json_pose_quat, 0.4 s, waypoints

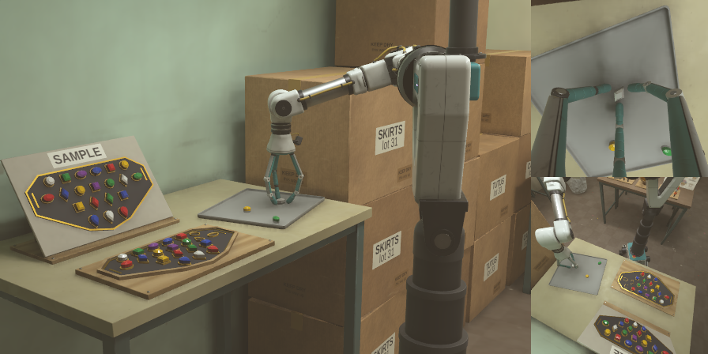R 405 -628 18, 0 0 -100, -43 90 0, 35, tips 0 -24 199, 20 12 200, -21 12 199. Base. Camera 156 1377 569, 14 -96 -23, -99 -15 0
{"arm": {"position": [0.405, -0.628, 0.018], "rotation": [0.001, 0.223, -0.975, 0.000], "gripper": 0.035, "thumb": [0.000, -0.024, 0.199], "index": [0.020, 0.012, 0.200], "middle": [-0.021, 0.012, 0.199]}, "base": [0.000, 0.000, 0.000]}

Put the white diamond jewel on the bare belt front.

{"arm": {"position": [0.404, -0.629, 0.017], "gripper": 0.018, "thumb": [0.000, -0.014, 0.199], "index": [0.011, 0.007, 0.200], "middle": [-0.012, 0.007, 0.199]}}
